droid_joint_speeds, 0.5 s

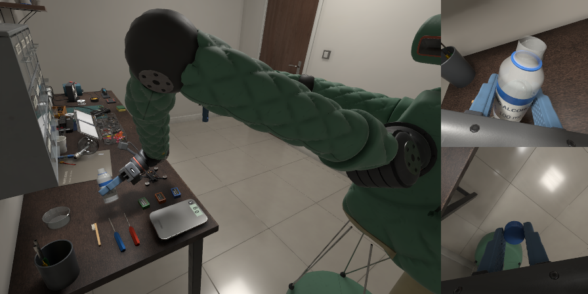R joints 94 -8 -83 70 91 -98 -152, 745 353 225, -1 0 -100, 77 -64 0, 26. L joints -33 122 -7 109 -127 86 109, 585 817 96, -9 89 -45, 86 -16 -49, 43. Torso joints 548. Camera -86 846 586, 72 -51 -46, -55 -83 7

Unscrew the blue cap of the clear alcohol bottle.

[0.00, 0.00, 0.00, 0.00, 0.00, 0.00, 0.00, 0.84, -0.17, -0.01, -0.10, -0.42, 0.24, -0.07, -0.61, 0.68, 0.000]
